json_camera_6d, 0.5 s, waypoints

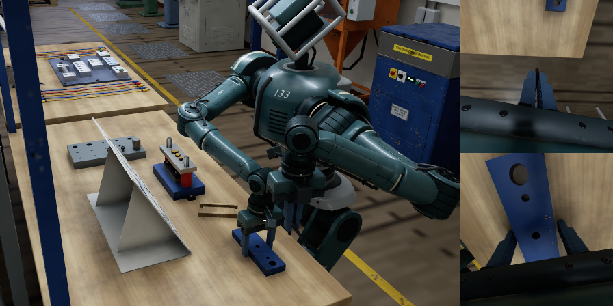R 74 260 1300, -5 90 44, -89 16 -43, 66. L 131 151 1013, -4 90 44, 96 -9 26, 5. Base. Camera 809, 4 -90 -43
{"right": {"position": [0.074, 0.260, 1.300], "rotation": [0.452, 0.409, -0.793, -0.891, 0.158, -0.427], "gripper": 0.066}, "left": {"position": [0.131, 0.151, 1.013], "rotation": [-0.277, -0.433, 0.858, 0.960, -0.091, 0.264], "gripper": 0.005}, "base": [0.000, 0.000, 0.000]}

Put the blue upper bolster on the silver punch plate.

{"right": {"position": [0.075, 0.255, 1.298], "rotation": [0.447, 0.412, -0.794, -0.893, 0.159, -0.421], "gripper": 0.048}, "left": {"position": [0.131, 0.150, 1.013], "rotation": [-0.277, -0.432, 0.858, 0.960, -0.091, 0.264], "gripper": 0.000}, "base": [0.000, 0.000, 0.000]}
